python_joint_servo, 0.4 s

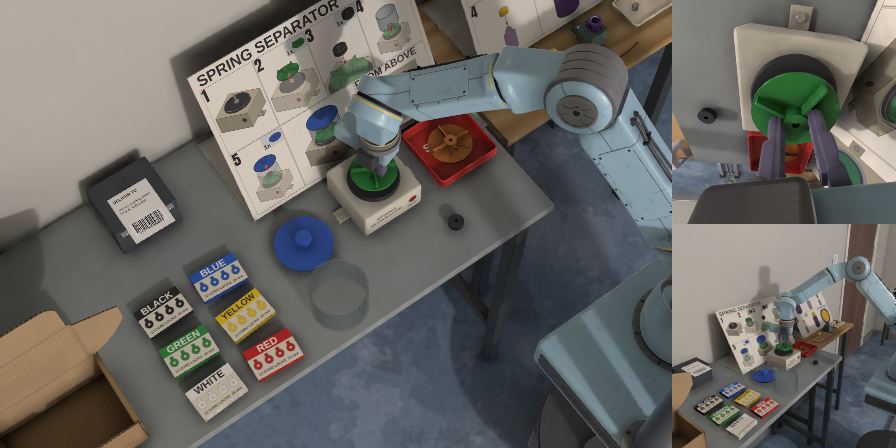R joints -15 37 22 89 -33 66 -86, 546 276 887, 0 1 -100, 94 33 0, 21. Torso joints 411. Camera -221 815 2521, 39 -23 -89, -57 -82 -4
arm.servo_j([-0.266, 0.652, 0.386, 1.545, -0.579, 1.160, -1.501])
arm.gripper.move(0.021)
torso.move(0.411)

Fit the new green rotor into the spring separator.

arm.servo_j([-0.283, 0.658, 0.357, 1.560, -0.555, 1.127, -1.500])
arm.gripper.move(0.000)
